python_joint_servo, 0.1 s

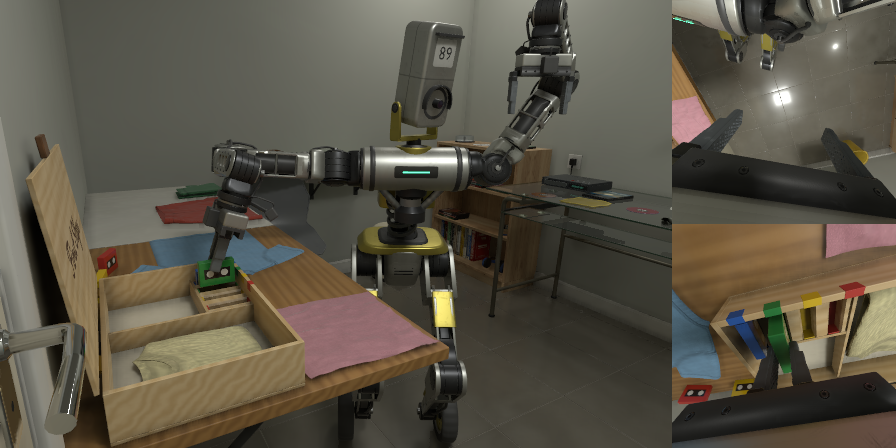R joints 111 73 -106 98 -104 92 -96, 454 -464 97, 17 -30 -94, 87 49 0, 16. L joints 13 142 34 97 -24 115 -145, 223 258 408, 0 0 -100, 0 100 0, 110. Torso joints 265. Base. Camera 1303 -195 423, -96 -2 -27, -2 100 1
right.servo_j([1.941, 1.274, -1.845, 1.712, -1.807, 1.608, -1.672])
right.gripper.move(0.016)
left.servo_j([0.228, 2.477, 0.601, 1.696, -0.418, 2.010, -2.531])
left.gripper.move(0.110)
torso.move(0.265)
base.move(0.000, 0.000, 0.000)

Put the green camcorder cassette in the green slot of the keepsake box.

right.servo_j([1.931, 1.277, -1.847, 1.716, -1.813, 1.596, -1.666])
right.gripper.move(0.012)
